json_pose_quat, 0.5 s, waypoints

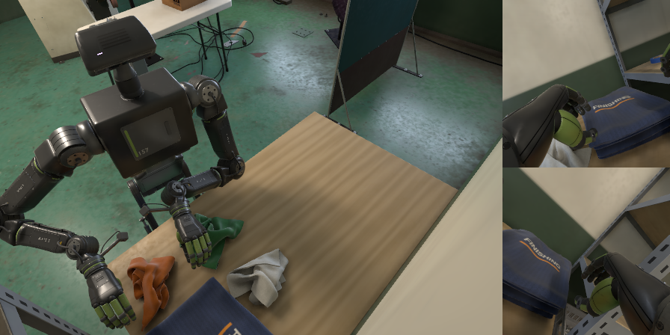R 462 -292 977, 61 1 -80, 79 12 60, 35, tips 15 22 124, 21 71 126, 4 72 126, -12 72 122, -28 74 109. L 430 -82 975, 61 -26 -75, -79 -12 -60, 34, tips 15 -22 124, 21 -71 125, 4 -71 125, -13 -72 122, -28 -74 109. Base. Camera 876 -126 1849, -56 34 -76, 56 82 -5
{"right": {"position": [0.462, -0.292, 0.977], "rotation": [0.237, 0.629, 0.709, 0.215], "gripper": 0.035, "thumb": [0.015, 0.022, 0.124], "index": [0.021, 0.071, 0.126], "middle": [0.004, 0.072, 0.126], "ring": [-0.012, 0.072, 0.122], "little": [-0.028, 0.074, 0.109]}, "left": {"position": [0.430, -0.082, 0.975], "rotation": [0.129, -0.672, 0.650, -0.332], "gripper": 0.034, "thumb": [0.015, -0.022, 0.124], "index": [0.021, -0.071, 0.125], "middle": [0.004, -0.071, 0.125], "ring": [-0.013, -0.072, 0.122], "little": [-0.028, -0.074, 0.109]}, "base": [0.000, 0.000, 0.000]}

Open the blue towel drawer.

{"right": {"rotation": [0.242, 0.626, 0.709, 0.217], "index": [0.021, 0.072, 0.126], "little": [-0.028, 0.074, 0.110]}, "left": {"rotation": [0.130, -0.672, 0.649, -0.334], "gripper": 0.035, "thumb": [0.015, -0.021, 0.124], "index": [0.021, -0.072, 0.125], "middle": [0.004, -0.072, 0.125], "little": [-0.028, -0.073, 0.109]}, "base": [-0.031, 0.004, 0.010]}
